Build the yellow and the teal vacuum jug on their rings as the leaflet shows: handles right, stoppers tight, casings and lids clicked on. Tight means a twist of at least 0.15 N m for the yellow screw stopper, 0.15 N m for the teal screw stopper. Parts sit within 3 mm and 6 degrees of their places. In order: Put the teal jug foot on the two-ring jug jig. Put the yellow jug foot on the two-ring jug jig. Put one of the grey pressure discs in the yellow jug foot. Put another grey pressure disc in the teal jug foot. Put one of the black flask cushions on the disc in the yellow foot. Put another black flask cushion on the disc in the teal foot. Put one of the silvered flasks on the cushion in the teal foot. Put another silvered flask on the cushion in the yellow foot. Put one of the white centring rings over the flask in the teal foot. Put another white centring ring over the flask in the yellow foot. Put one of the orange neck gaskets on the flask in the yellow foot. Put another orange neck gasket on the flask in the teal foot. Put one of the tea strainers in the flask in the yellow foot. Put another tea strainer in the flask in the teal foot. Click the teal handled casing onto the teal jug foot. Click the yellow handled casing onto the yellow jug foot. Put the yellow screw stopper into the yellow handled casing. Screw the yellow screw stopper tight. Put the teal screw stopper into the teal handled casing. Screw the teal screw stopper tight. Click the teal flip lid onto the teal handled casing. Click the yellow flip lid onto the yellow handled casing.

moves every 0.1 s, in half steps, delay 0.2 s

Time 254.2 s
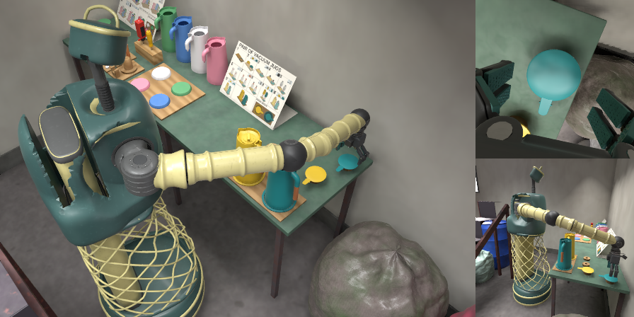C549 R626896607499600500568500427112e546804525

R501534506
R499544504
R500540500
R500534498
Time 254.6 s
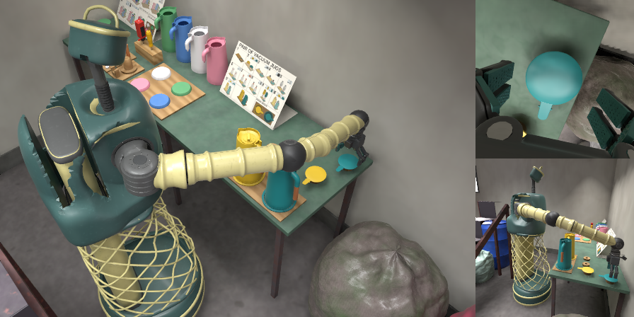C549 R626900608500600500568500427112e545807527

R500524500
R498516502
hold
R498498502
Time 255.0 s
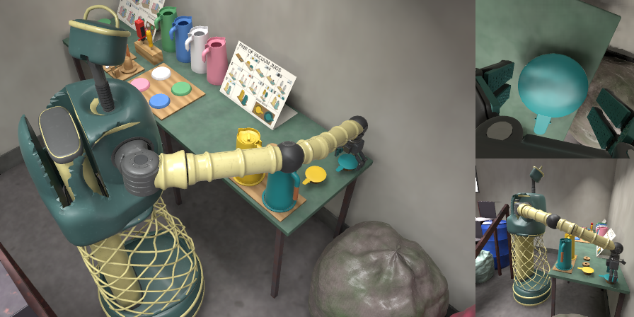C549 R626908608500600500568500427112e544811529

hold
hold
hold
R500500500500500500460
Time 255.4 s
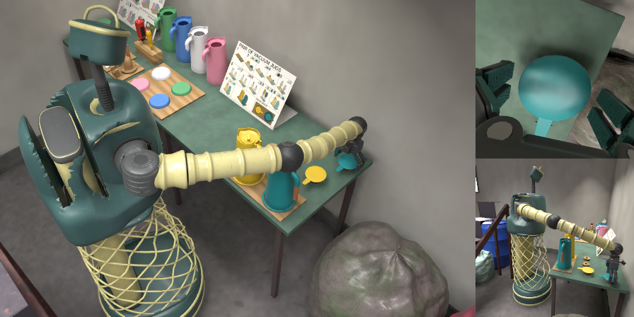C549 R626908608500600500568500427112e544811530

R500498500500500500460
R500498500500500500460
hold
R498500500
R498500500500500500460
R500500500500500500490
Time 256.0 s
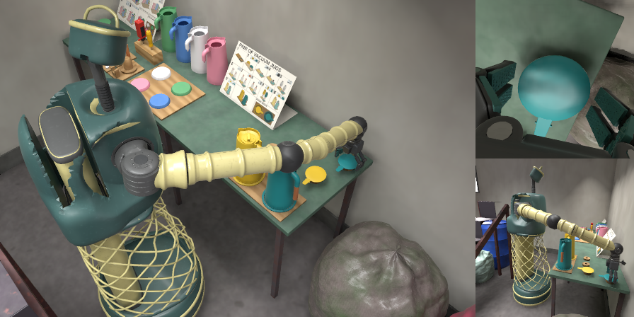C549 R626908608500600500568500427100e544811530

R500500500500500500490
R498486500500496500490e505498493
R498462500500490500500e506482482
R489436496500482500500e514458468
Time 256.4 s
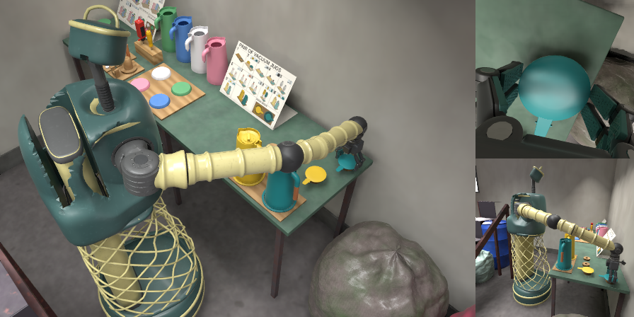C549 R626908608500600500569500427095e544811530

R477418489500472500500e518440449
R461414482500466502500e515436429
R445418475498464502500e512436415
R436428469498466502500
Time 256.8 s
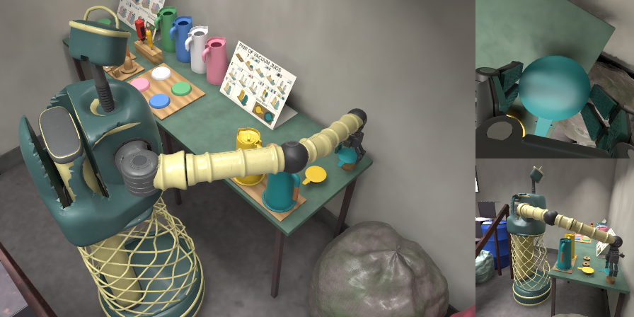C549 R623893607501600500580499440095e546803522

R427436467498466502500
R425440465499466504500e498454416
R424438463501466504500e497460421
R426440461499468504500e492458424
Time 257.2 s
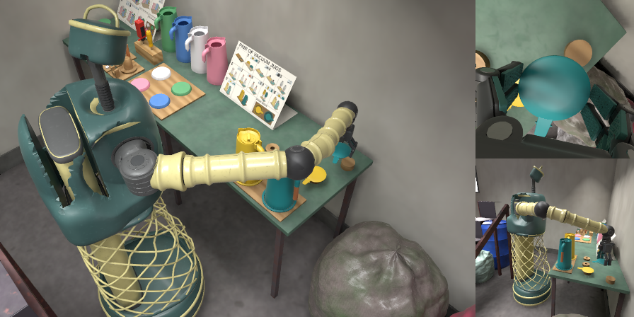C549 R608878600501600500593499463095e548789503

R424438463498468502500e491464430
R425440467498466502500
R425438465498466502500
R425440465498468502500e485470440
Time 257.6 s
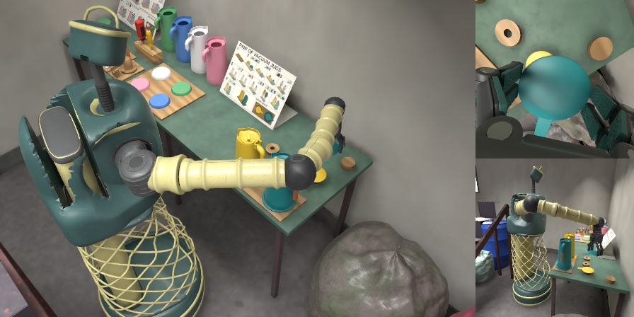C549 R592864592501600500599499488095e547780486

R425440465498466502500e485478442
R423440466498466502500e484476444
R423440468498466502500e483476449
R423440468498466502500
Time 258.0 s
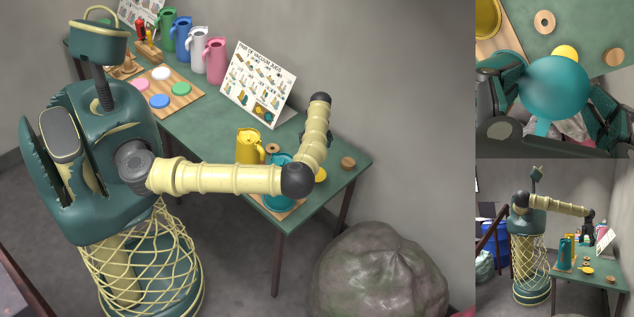C549 R576851583501600500599499514095e544773471

R425440465499466504500
R425454465498462502500e482488453
R425482465498452502500
R441512472498454502500
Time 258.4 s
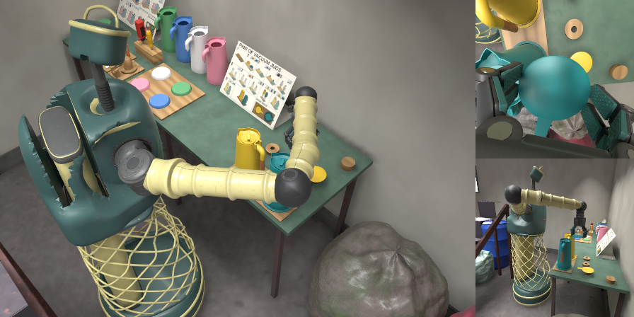C549 R559838576501600500592499539095e539767459

R468536486498466502500
R489538496498480502500
R498518500
hold
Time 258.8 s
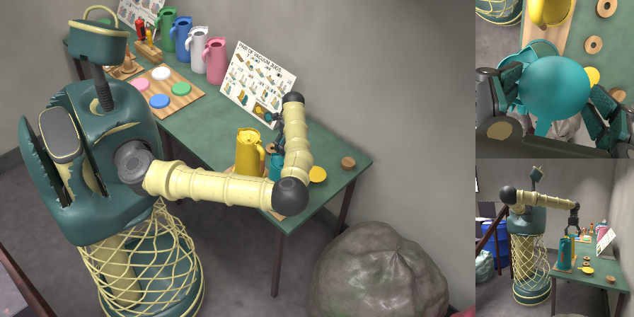C549 R549842571500600500577500564095e537768453

R498498498
hold
R495502495
R485502479500498500500e492512473
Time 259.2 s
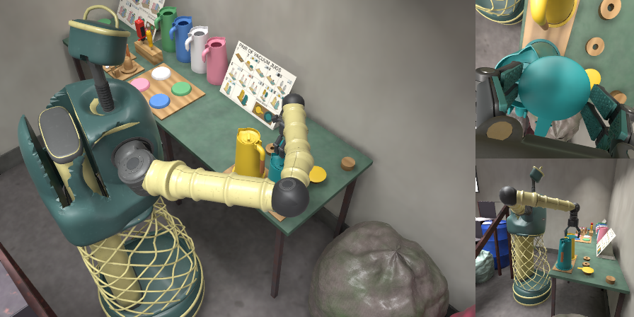C549 R549843570500600500576500565095e537769452

R475504460502496500500
R470508449500496500500
R474514457500496500500
R484522475
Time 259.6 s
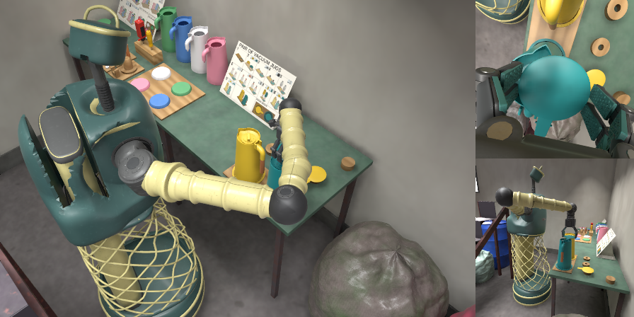C549 R545844564500600500575500567095e535771447

R494524489
R498520498
R500512500
R500504500
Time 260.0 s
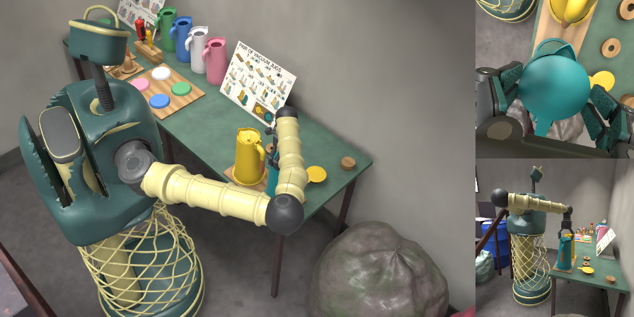C549 R542848559500600500574500568095e532773441

hold
R498500500
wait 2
R500500502500500500511
hold
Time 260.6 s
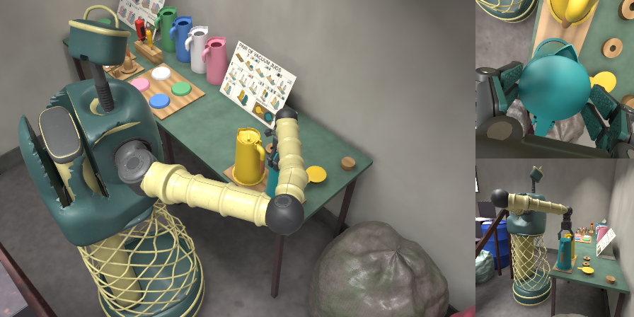C549 R542850559500600500574500568095e533773441

hold
hold
R498496500
R498484500
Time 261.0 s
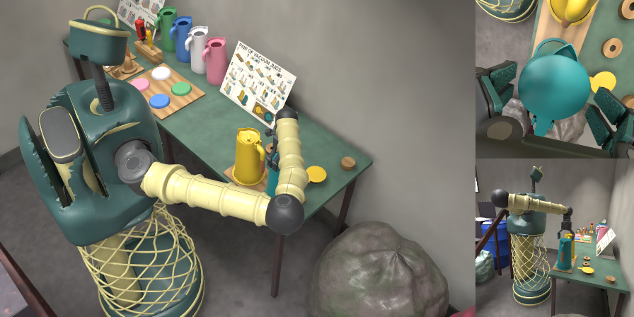C549 R542850559500600500574500568106e533773441

R498472500e498496498
R498468502e498494498
R498474502e498492500
R500484500e498494500
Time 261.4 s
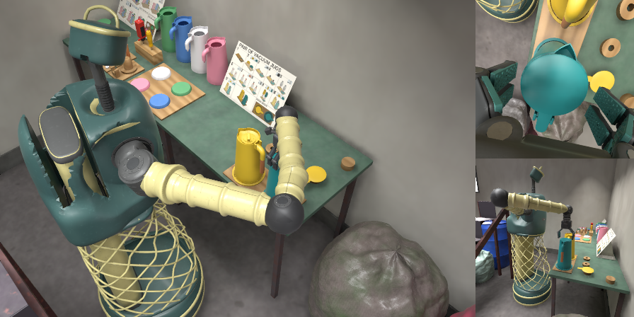C549 R542846559500600500574500568106e532772440

R500494500e500500500
hold
hold
R498500500500500500460
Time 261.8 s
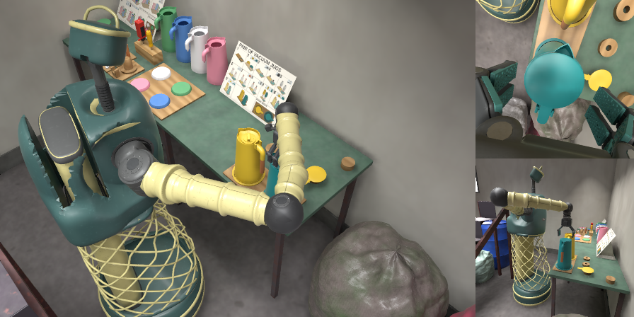C549 R542843559500600500574500568106e532771440

R498500500500500500460
R500500500500500500460
R500500502500500500472
hold
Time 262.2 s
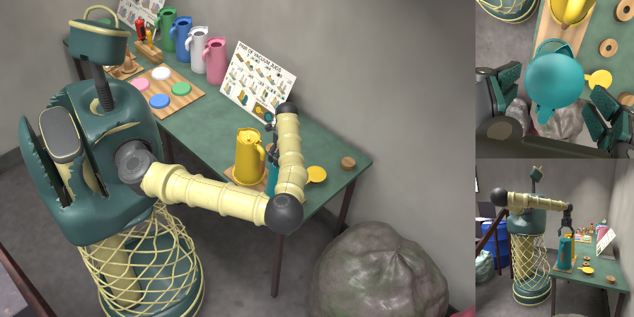C549 R542843559500600500574500568087e532771440

R498498500
R498500500
R498510500
R498518500
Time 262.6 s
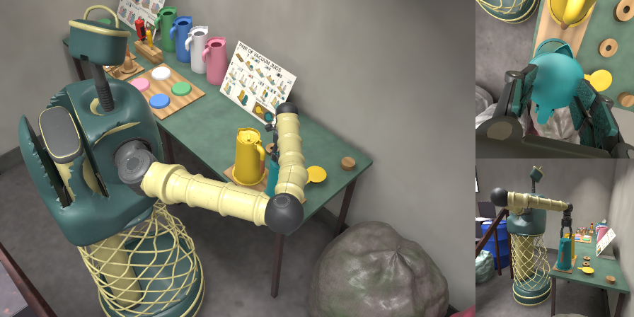C549 R542843559500600500574500568060e532771440

R500516502
R500512502
hold
hold
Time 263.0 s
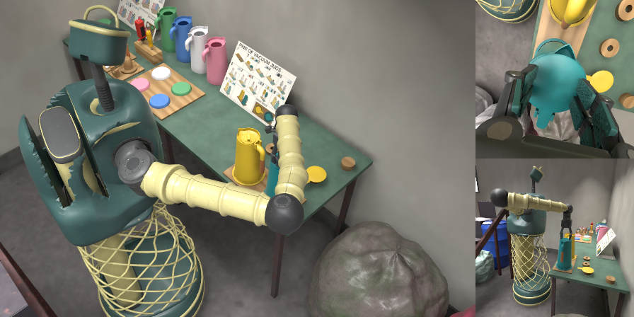C549 R542846559500600500574500568060e532772440

hold
R498510500
R498518500
R498522500500500500500
R500524500
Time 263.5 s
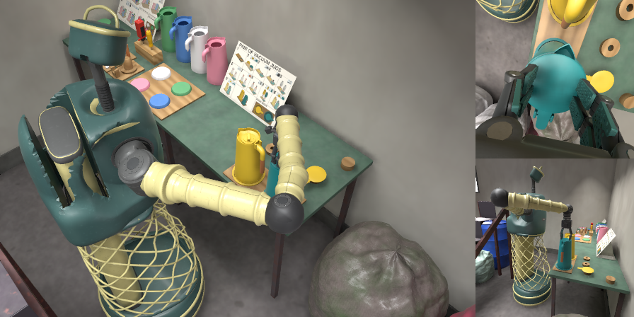C549 R542846559500600500574500568060e532772441

R500524500
R500522500
R500512500
R500502500
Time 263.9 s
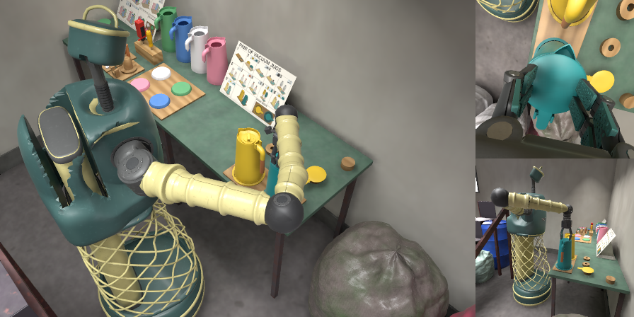C549 R542846559500600500574500568061e533772441

R498500500
hold
hold
R500500498
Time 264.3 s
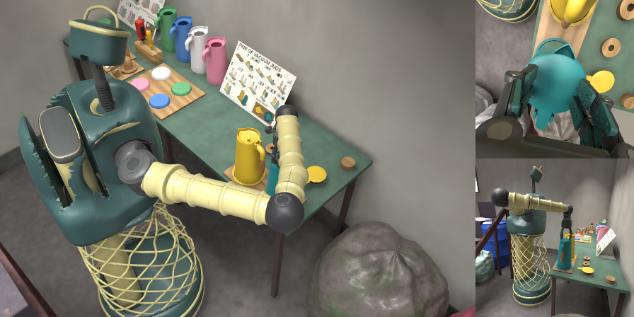C549 R542846559500600500574500568060e532772441

R500498500500502500540
R502478502500510500540e500500498
R508458507502522500540
R527464521500546500531
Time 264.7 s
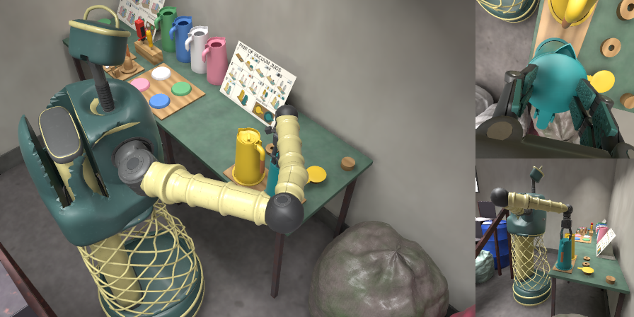C549 R542846559500600500574500567060e532772441

R549482538500566500500
R568504549500576500500e522492555
R577520551500578500500e526502562
R581526554500578500500e527502568
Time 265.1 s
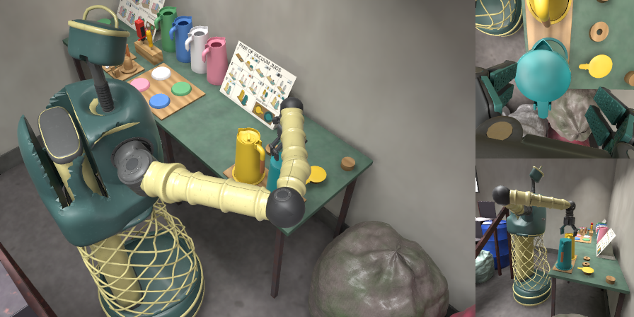C549 R548839563500600500592500539106e534768445

R582528558500578500500e526500572
R578538557500574498500e526510570
R573550554502568498500
R564566548502560498500
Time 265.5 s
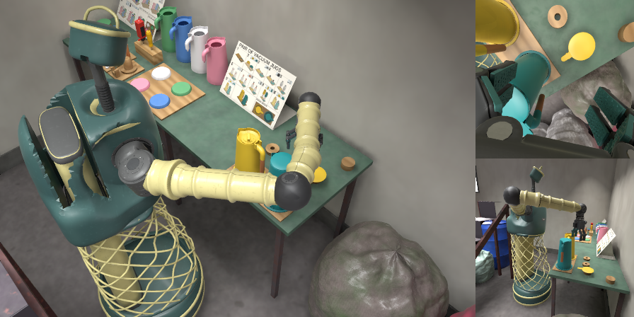C549 R566845575499600500598501480106e540768460

R556580539502552498500e519532559
R543592529502540498500e517542548
R529598520502528498500e512544534
R517600513501518496500e510546527
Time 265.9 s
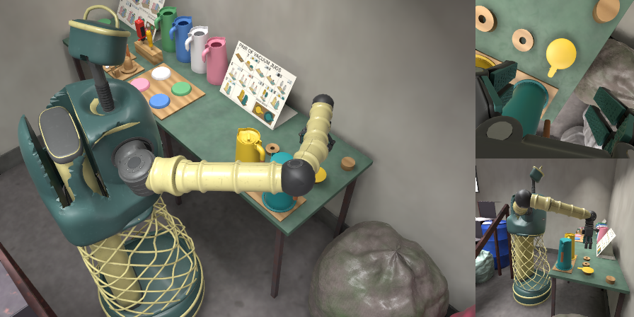C549 R580859586499600500578501437106e544773475

R510600506500508498500e509550523
R505586503500502498500e505540515
R500572500e504536509
R498556498
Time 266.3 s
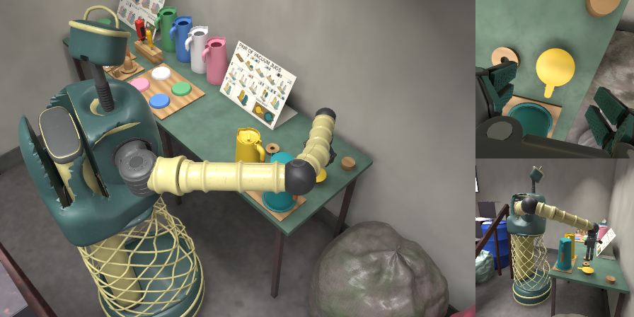C549 R585880589499600500567500426106e547783483

R498546498
R498526500
hold
hold
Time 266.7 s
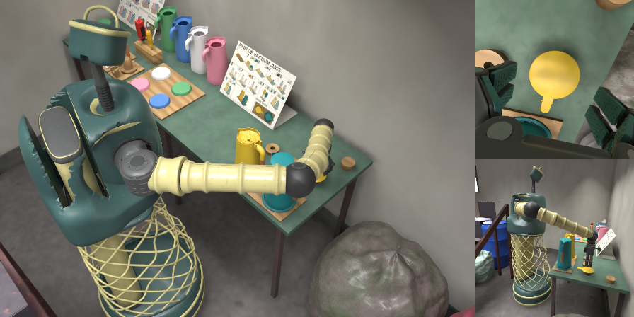C549 R585894589500600500567500426106e548790485

hold
hold
hold
R500512500
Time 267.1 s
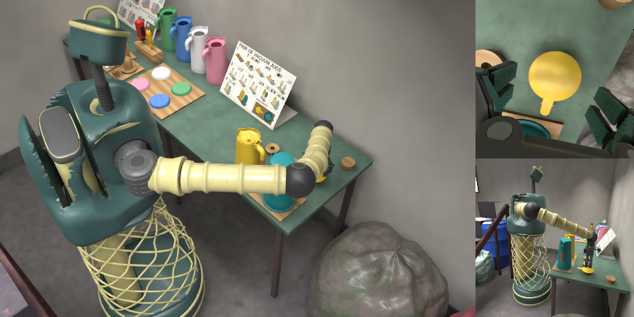C549 R585895589500600500567500426106e548790485

R500524500500498500500
R500530500
R502530500
R500528500e500520502
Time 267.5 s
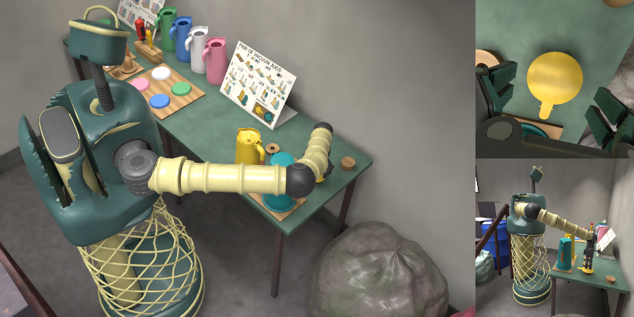C549 R585898589500600500568500426106e548791486

R498528500e500522502
R500528500
R500526500
R498514500
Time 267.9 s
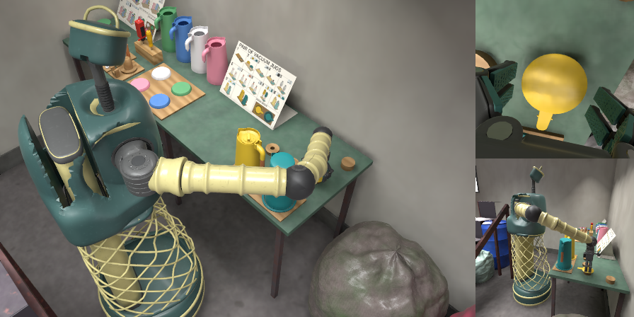C549 R586905589500600500568500426106e548795487

R498504500
hold
hold
R500500502500500500460
R500498502500500500460
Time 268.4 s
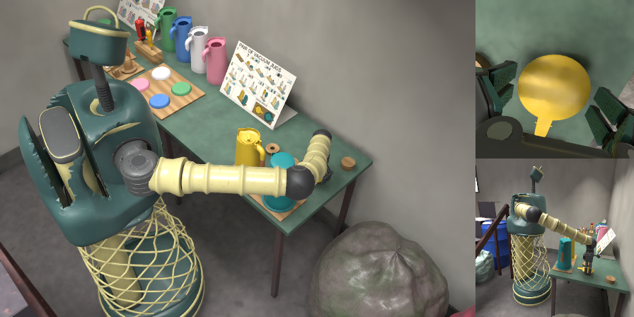C549 R586908589500600500568500426106e548797488

R498498500500500500460
hold
hold
R500500500500500500460
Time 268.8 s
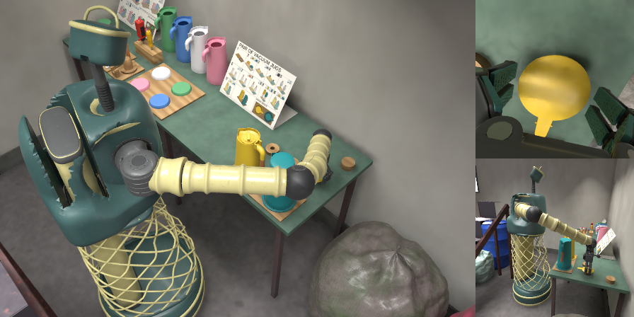C549 R585908589500600500568500426105e548797488

R500500500500500500490
R500500500500500500490
R500486500500500500490
R500458502e499484488
R498428502500494500500
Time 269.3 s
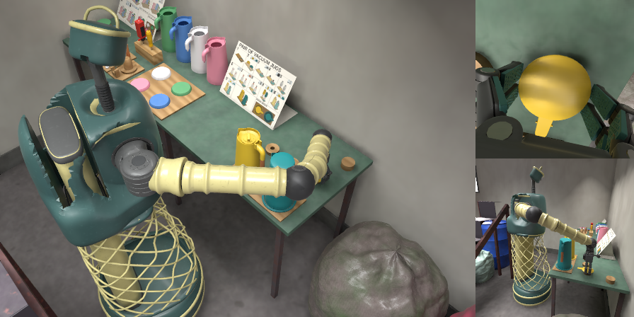C549 R586908589500600500568500426095e548797488

R498408498500486500500
R496396501500476500500e495452479
R491394504498466502500e494454481
R479396507498458502500e495456485
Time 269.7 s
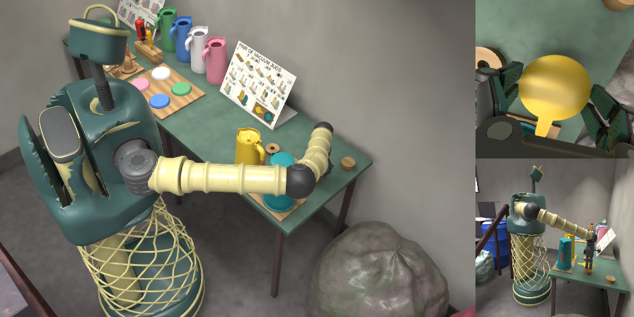C549 R586894589500600501571500430095e548789485

R467398509498454500500e493454485
R454406512500452500500e493458485
R440414515498450500500e492458490
R427424520498452500500e493462495
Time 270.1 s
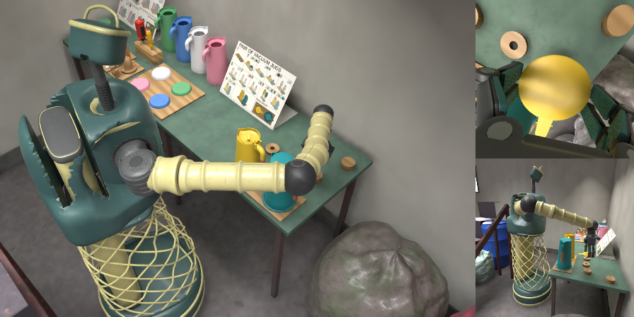C549 R582871590500600501589500455095e546779480

R415438525498454502500e494468501
R407448526500454502500e495472507
R404460527500456502500e498482509
R400466528498460502500e499482515
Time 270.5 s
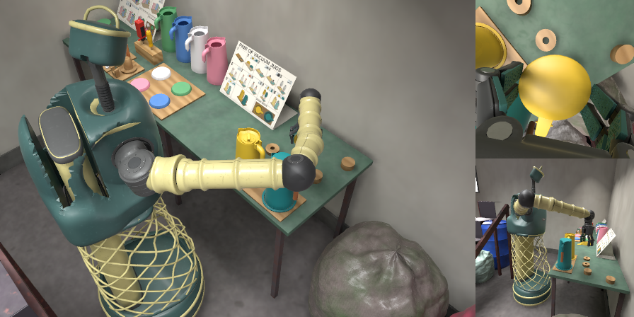C549 R566854594500600500599500490095e545771479

R400470528498460502500e499480523
R400470528500460500500e499482523
R398468528500460500500e499480531
R398472528498458502500e500480537
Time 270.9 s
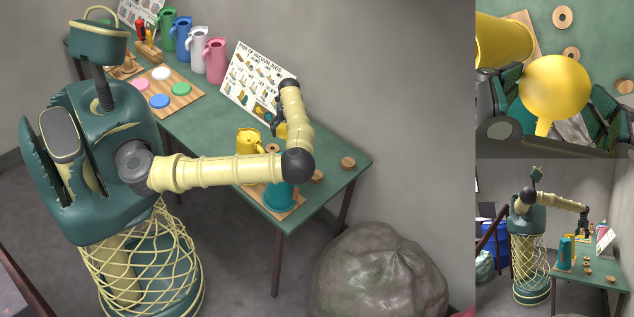C549 R545846600500600500598500522094e544766482

R400478530498458502500e501484541
R415494525500460502500e501494534
R440516517500464502500e504508528
R467522509500476502500e504514520
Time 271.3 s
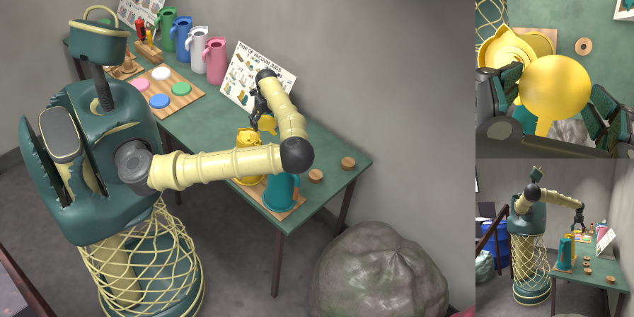C549 R523840605500600500586500551094e544762489

R488512503500490500500
hold
R498498500
hold
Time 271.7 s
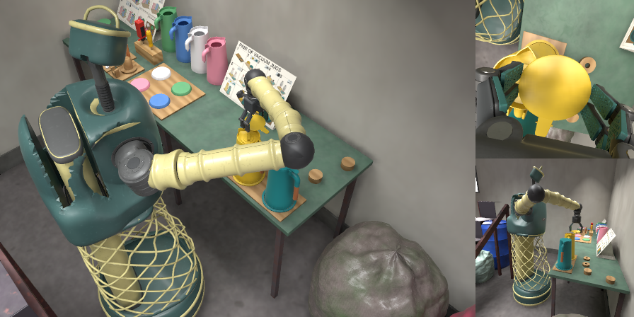C549 R515843608500600500575500566094e544763493

R494502491
R486504474
R478504458
R472506447500498502500e498508453
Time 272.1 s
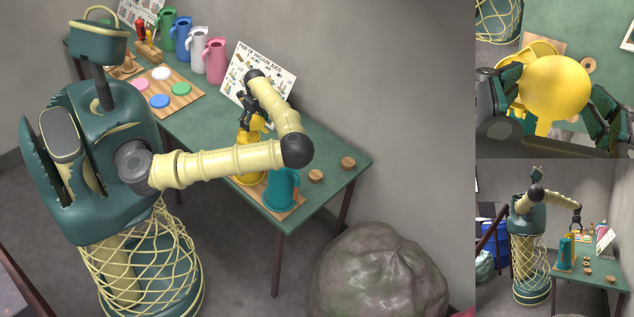C549 R514843607500600500575500566094e544763493

R476514454e499514459
R486524472e500510480
R494526489498500500500e503510493
R497520497e503512503
